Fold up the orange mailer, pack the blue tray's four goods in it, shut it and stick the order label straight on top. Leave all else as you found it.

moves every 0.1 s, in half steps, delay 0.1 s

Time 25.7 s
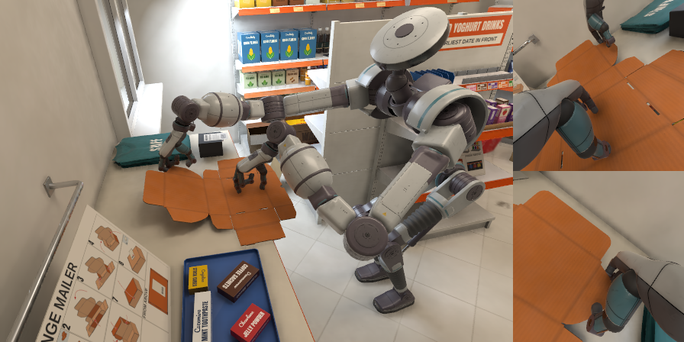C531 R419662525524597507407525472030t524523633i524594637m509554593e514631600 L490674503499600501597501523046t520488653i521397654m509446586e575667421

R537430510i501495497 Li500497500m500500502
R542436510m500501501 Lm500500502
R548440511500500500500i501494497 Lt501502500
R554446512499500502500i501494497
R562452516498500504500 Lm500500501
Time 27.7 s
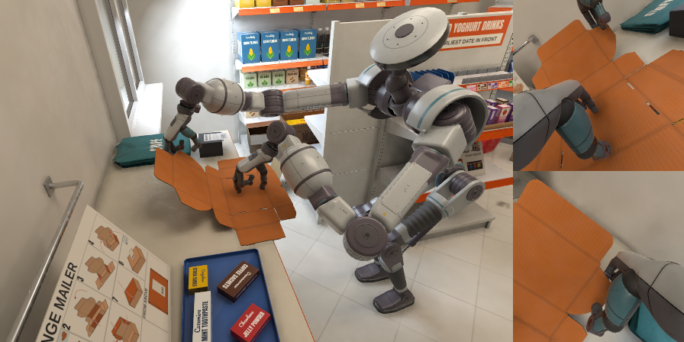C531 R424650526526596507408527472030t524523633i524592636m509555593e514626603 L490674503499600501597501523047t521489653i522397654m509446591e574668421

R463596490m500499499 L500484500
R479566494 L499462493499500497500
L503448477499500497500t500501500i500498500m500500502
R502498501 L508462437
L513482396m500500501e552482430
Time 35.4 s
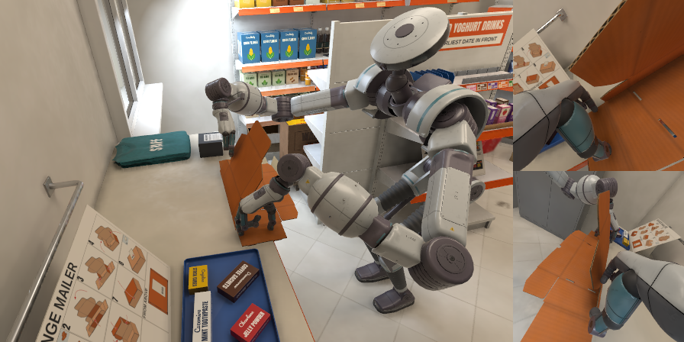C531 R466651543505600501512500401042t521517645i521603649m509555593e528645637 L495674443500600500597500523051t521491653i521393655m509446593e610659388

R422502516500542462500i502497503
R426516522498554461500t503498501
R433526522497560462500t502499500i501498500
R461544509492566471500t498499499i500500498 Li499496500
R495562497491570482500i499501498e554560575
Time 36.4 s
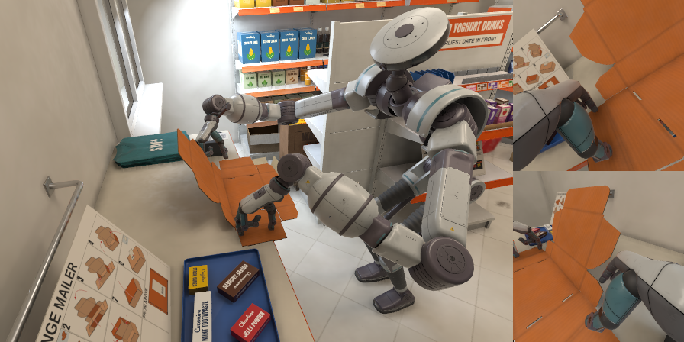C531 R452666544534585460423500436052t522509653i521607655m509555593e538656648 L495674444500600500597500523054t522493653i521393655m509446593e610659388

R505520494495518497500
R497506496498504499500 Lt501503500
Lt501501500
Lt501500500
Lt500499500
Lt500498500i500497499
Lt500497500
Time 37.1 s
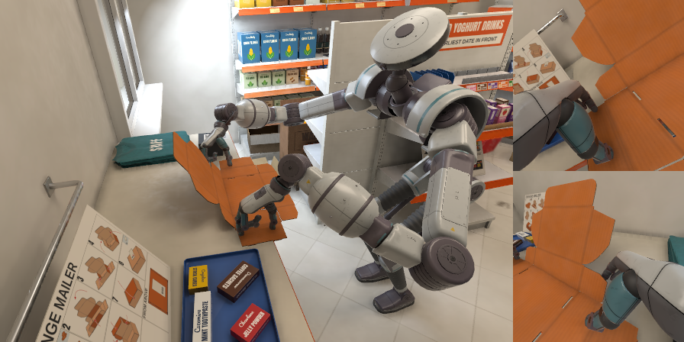C531 R454671543527582450412500452052t522509653i521607654m509555593e544660654 L495674444499600500597501523057t523497653i521392655m509446593e610659388

R495508497 Lt500496500
R493510496 Lt500495500
Lt500494501i501498501
R493506496 Lt499493501i501499501
L497538496t499492501
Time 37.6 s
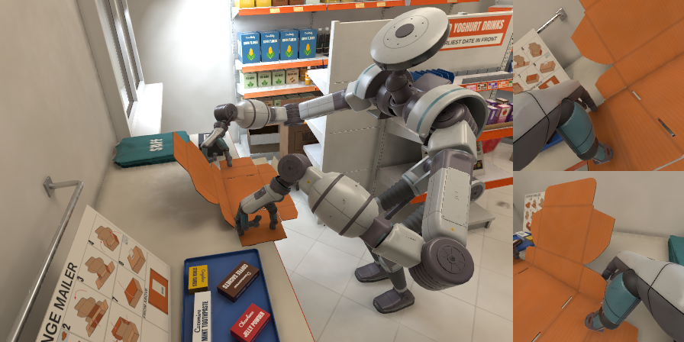C531 R454671543527582450412500452052t522509653i521607654m509555593e544660654 L495674444500600500597500523057t522496653i521391654m509446593e610659388

R495506497
Lt499491500i501500500
R507498504 Lt499490500
R523486516502500501500 Lt499489500i501501501
R538474522507498504500 Lt498488500
R546470515512494506500 Lt498487500
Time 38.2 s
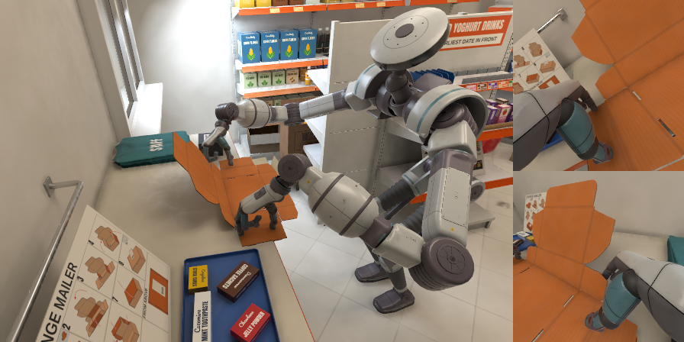C531 R456670544527583451412500452052t522509653i521608654m509555593e546659656 L495674444500600500597500523057t522496653i521391654m509446593e610659388

R549470501515490506500 Lt498487501i501502501
R548472489513486505500i500499500 Lt498486501
R544474471514482507500
R536476456517476511500 Lt498485500i501503500
R524484445519470521500i500498501 Lt498484500
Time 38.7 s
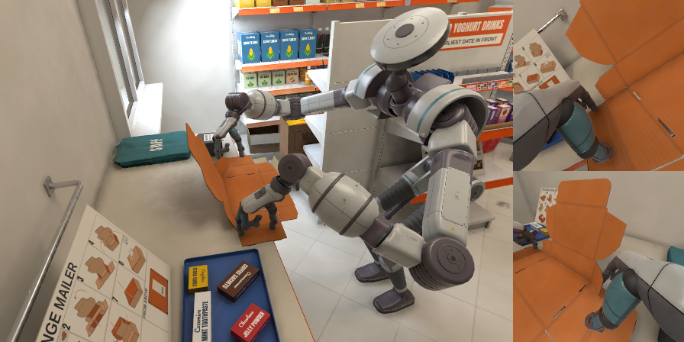C531 R469661545525589463417500445052t521509653i521608654m509555593e546654661 L495674444500600500597500524056t522495653i521391655m509446593e610659388

R510494440518466531500e468488466
R497508440517470542500i501499500e478496473 Lt498484500i501504501
R490518441514476548500i501500500 Lt498485500i501504501
R483528442513484549500 Li501505501
R476534445511490548500i500502500 Lt499488499
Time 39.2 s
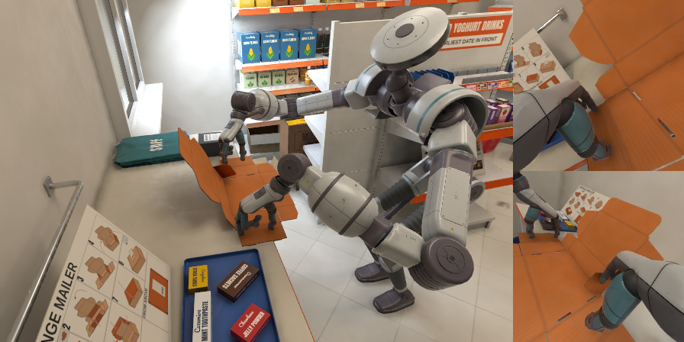C531 R471660532503598481435487425050t521509653i521605655m509555593e540652653 L495674444500600500597500524051t521490653i521391655m509446593e610659388

R475536456509494543500 Li501505500
R477532470508496533500i500502500 Lt500491499i501505500
R479526480506498523500i500502499 Lt500493500i501505500
R480524483505498516500i500502499 Lt500495500
R484518487503498511500 Lt501496501
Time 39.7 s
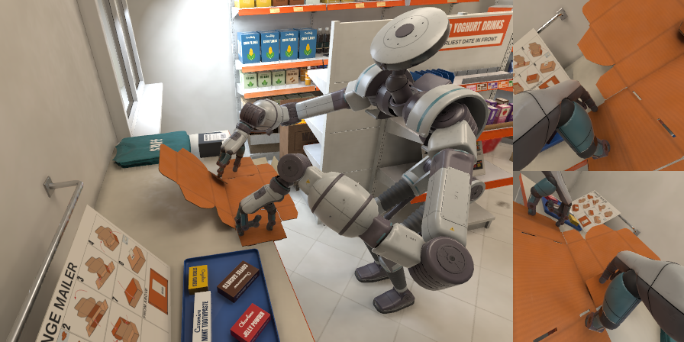C531 R465666523471595489446474420051t521509653i521606655m509555593e539657649 L495674444500600500597500524046t520486653i521392654m509446593e610659388

Ri500502500 Lt501497501i501506501
R503496508497502489500 Lt501498501
R519476523491504469500
R524464537489506456500 Lt501499500
R520468544490506450500 Lt501500500
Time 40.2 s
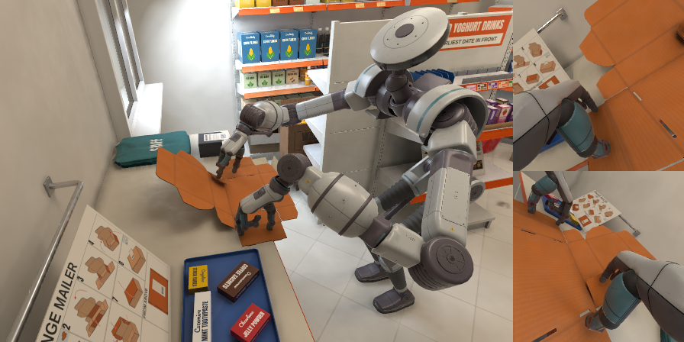C531 R466666524475596487445475421052t521509653i521608654m509555593e539657649 L495674443500600500597500523047t521487653i522393655m509446593e610659388

R514478548488510449500i500499500 Lt501501500
R508484549488514449500e507478526 Lt501502501i500505500
R501492550488520453500 Lt501502501
R494498546486526457500 Lt502503501
R488490541486526466500 Lt502504500
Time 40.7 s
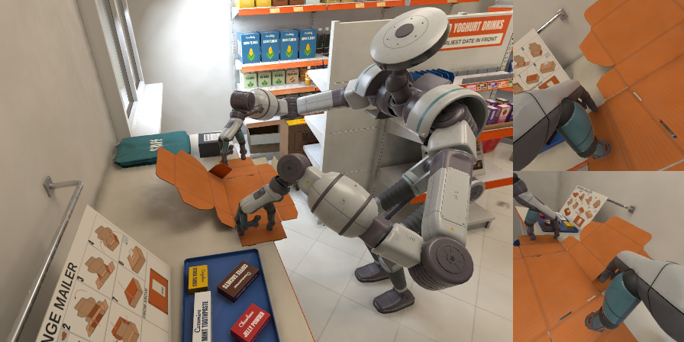C531 R472659536513596477430492429052t521509653i521608654m509555593e541651656 L495674443500600500597500523047t520487653i521394655m509446593e610659388

R484464532489520478500 Lt502505500
R480438521493514487500 Li500503500
R479422514495512493500 Lt503506500
R483436507496508495500
R489470503 Lt503507500
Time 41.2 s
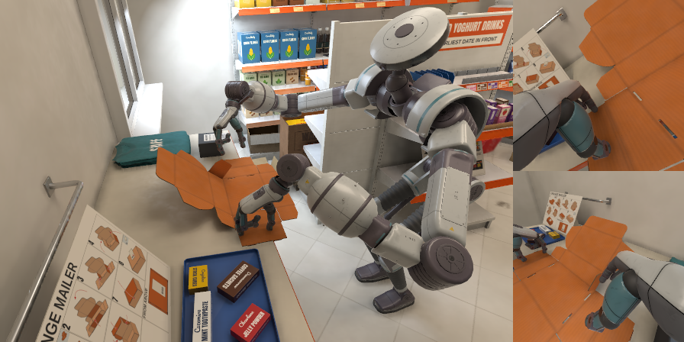C531 R470647543526590464418500442052t521509653i521608654m509555593e542648659 L495674443500600500597500523048t521488653i521394654m509446593e610659388

Lt503507500
Lt503508500i500502500
Lt503508500
Lt503509500
Li500501501
Lt503510501
hold
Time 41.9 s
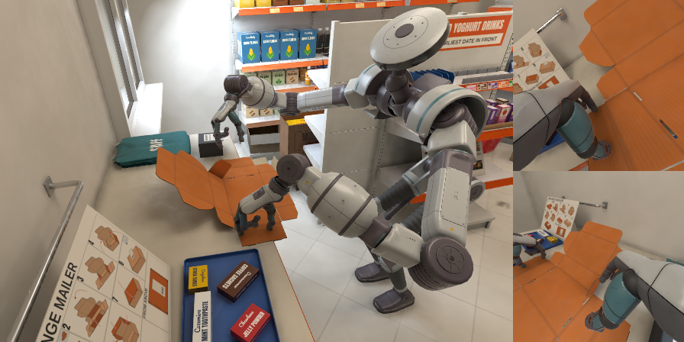C531 R469643544526589463417500444052t521509653i521608654m509555593e541646658 L494674443500600500597500523048t521489653i522394654m509446593e610659388

Ri500498500 Lt503511500
R521512486498496513500t500503499i500495497 L504528500i499500500
R561524473496490534500t500506496i500492492 L507508499t503512499i500499500
R594532461497484550500t502509489i502491487e559526555 L508488497
R606532460495482554500t502511483i501495492e565524558 L506468496t499499500
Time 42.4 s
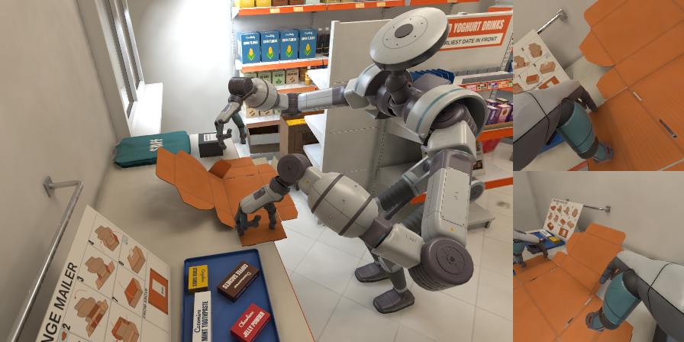C531 R474645542517591463419491441045t521512652i522601650m509555593e544649662 L495674443500600500597500523058t524498653i521393655m509446593e611659388

R609530459494482555500t502507486i502496492 L506460501499512497500t498494501
R608534461492482554500t501504491 L508474506499532497500t498493501
R602536463493484548500i501498494 L508490506498546499500t499494500
R593542467495486540500t500500499 L508496506500552500500
R578548475497490528500t501499499 L508498506503556499500
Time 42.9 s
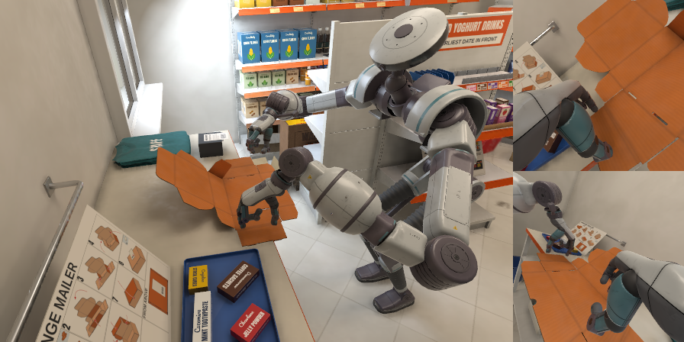C531 R499653531479589459442455432029t524524634i524593637m509555593e560657674 L497668444501600499600499505052t522493654i522393655m509446593e611656386

R563558483t500499500 L507498508503556499500i500499500e515484488
R553562489 L508498506501556498500
R550564490t499500500 L508496506501556498500
R538550492500500500500 L507496508503554499500
L507496508503554499500
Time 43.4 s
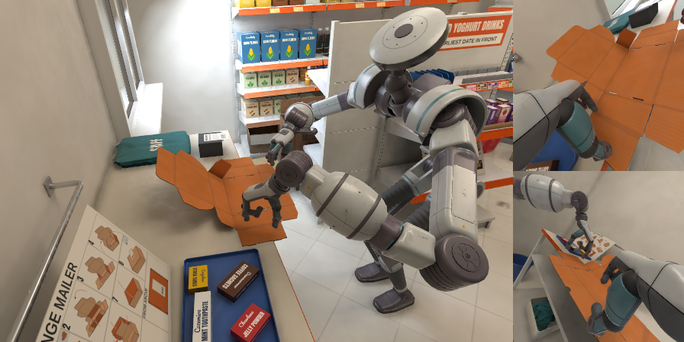C531 R515667527470585457451447430030t524524633i524593635m509555593e572667676 L499667446501600498590498457051t522491653i522393655m509446593e614652383

R503506499 L507498508503556499500
L507498508501556498500
L503500520501550498500
L497500537501544498500
L490502555501538498500
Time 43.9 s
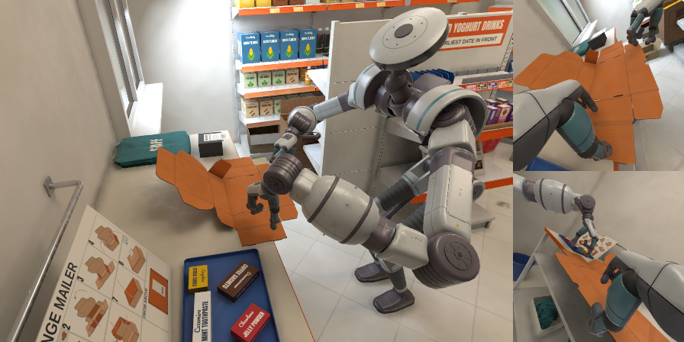C531 R517670526470585457452447430030t524524633i524593635m509555593e574669675 L501666449501600499560499420051t522491653i522393655m509446593e609652385

L482502565501534498500
L480502573501530498500
L480504575500530500500
L478506574500524500500e441502541
L472508571500514500500
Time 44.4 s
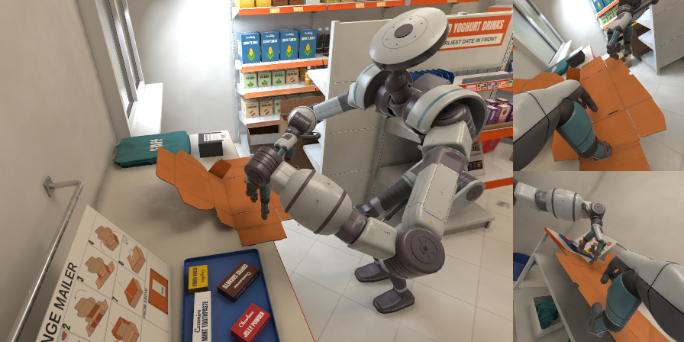C531 R517670526470585457452447430030t524524633i524593635m509555593e574669675 L497666465501600499533499406051t522491653i522393655m509446593e594655395

L467510569500506500500
L465512568500502500500
L473510552
L487504525
hold
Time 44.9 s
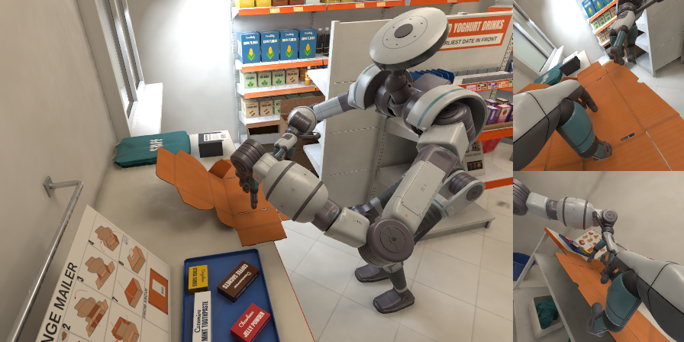C531 R517670526470585457452447430030t524524633i524593635m509555593e574669675 L489669482502600499526499404051t522491653i522393655m509446593e581656406

hold
hold
hold
hold
hold
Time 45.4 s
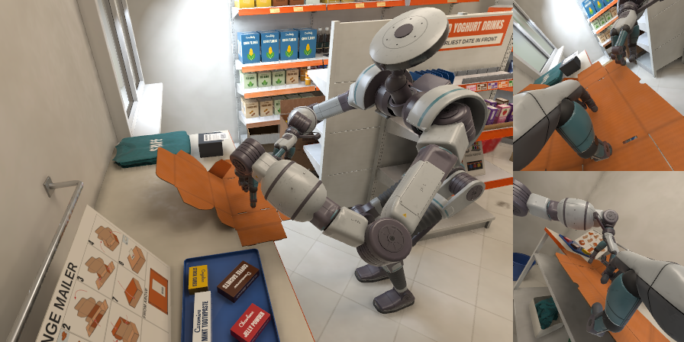C531 R517670526470585457452447430030t524524633i524593635m509555593e574669675 L489668483501600499527499404051t522491653i522393655m509446593e581656406

R502498501
R504496502
R504496502
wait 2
L500504500
L500518500
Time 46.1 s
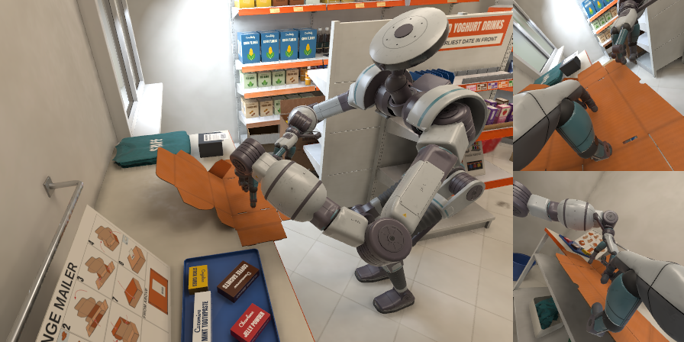C531 R518669526470585457452447430030t524524633i524593635m509555593e574669676 L489668483501600499527499404051t522491653i522393655m509446593e581656406

L500536500
L500538500
L500526500
L500518500
L500524500
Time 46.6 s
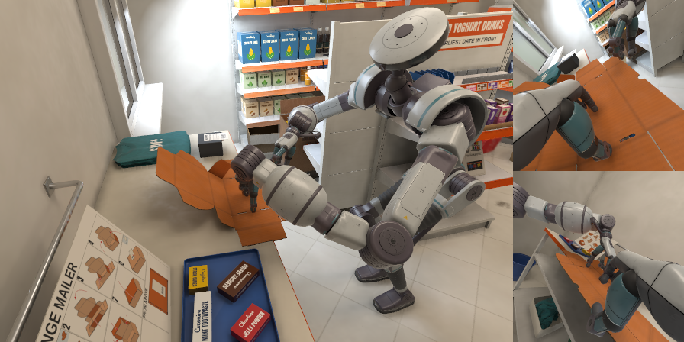C531 R518669526470585457452447430030t524524633i524593635m509555593e574669676 L489674483501600500526500404051t522491653i522393655m509446593e583659406

L500528500
L498532499
hold
hold
R496518500 L499534497t499500500
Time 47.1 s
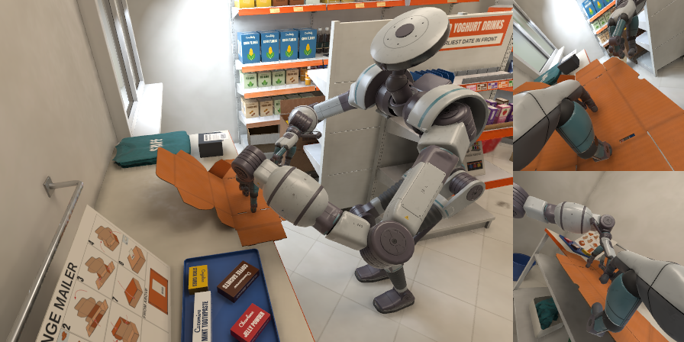C531 R518669527469585457452447430030t524524633i524593635m509555593e574669676 L489674483500600500527500404051t522491653i521393655m509446593e583659406

R495532502 L499536497
R495540502 L498538499
R495538502
R494540499
R491538500
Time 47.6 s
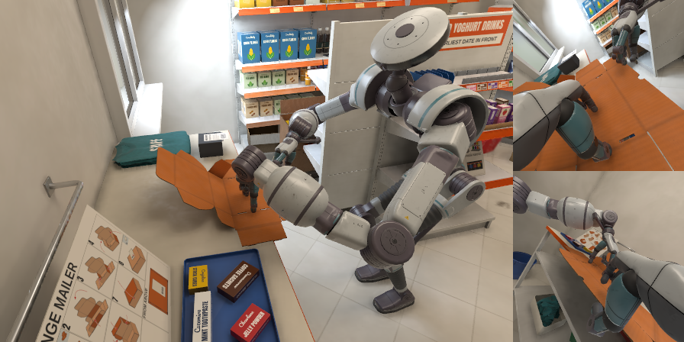C531 R518677527469585457452447430030t524524633i524593635m509555593e577671676 L489674483500600501527500404052t521492653i521393655m509446593e583660406

R481528497
R470516493 Lt499499501i500499500
R456504489
R448494487502502496500
R459476488515502488500e444496465
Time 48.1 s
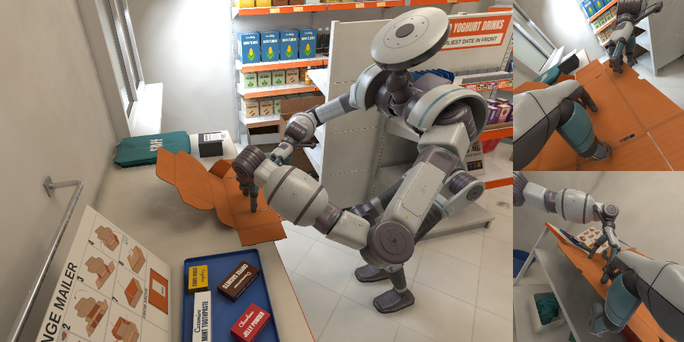C531 R512681526470585457452447430030t524524633i524593635m509555593e577673675 L489674483500600500527500404051t521492654i521393654m509446593e583659406

R476460490529504479500e417488446
R478452491537510472500
R469454491538516470500
R459454492530520477500t500502499 Lt500499500i501498501
R453458491519522485500 L499538497
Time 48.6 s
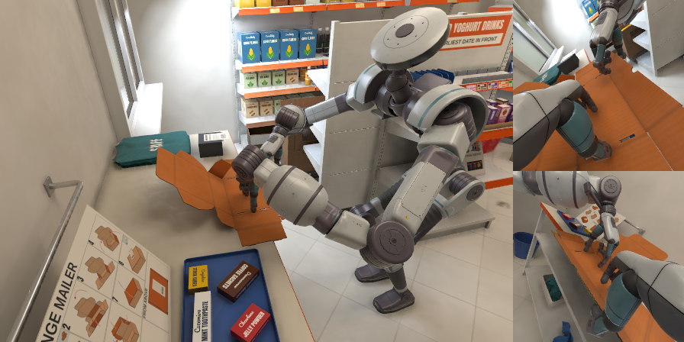C531 R506672525485597481438476426031t524522634i524593635m509555593e557670661 L489674483500600500527500404051t521492654i521393654m509446593e583659406

R446466492511522492500
R439474491507522495500t499503498
R437486490505520496500
R436496489504520497500
R437510490503514499500
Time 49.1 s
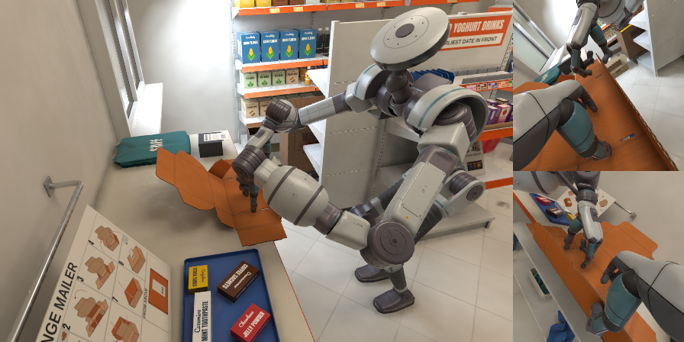C531 R493665524489599490424485437030t525523634i524593635m509555593e544666647 L489674483500600500527500404051t521491653i521393655m509446593e583659406

R445518490t498503498
R459520492
R473518495
Li502498500
Rt498501500
